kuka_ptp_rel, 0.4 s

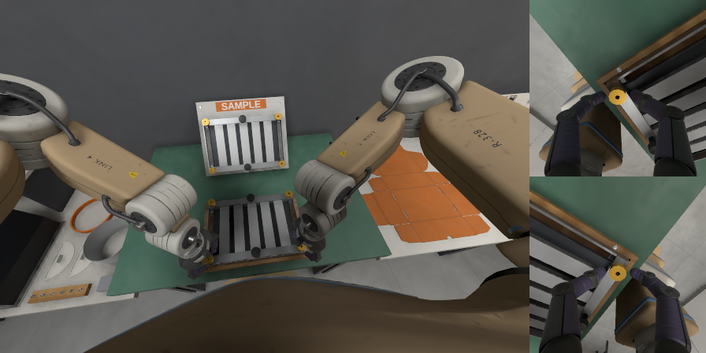R joints 92 6 -121 128 -64 -18 0, 214 -139 56, 0 0 -100, -88 -48 0, 35, tips 0 -26 146, 0 26 146. L joints 94 4 -124 128 -60 -17 -3, 217 136 55, 0 0 -100, 86 -51 0, 35, tips 0 27 146, 0 -26 147. Torso joints 606. Base. Camera 89 -10 606, 58 -8 -81, -14 -99 0

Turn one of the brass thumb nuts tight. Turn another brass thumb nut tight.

R: PTP_REL {A1 1.50, A2 -0.80, A3 -1.83, A4 0.11, A5 2.44, A6 0.15, A7 -47.73}
R: GRIP(35.8)
L: PTP_REL {A1 -2.26, A2 1.45, A3 2.96, A4 0.03, A5 -3.92, A6 -0.52, A7 49.12}
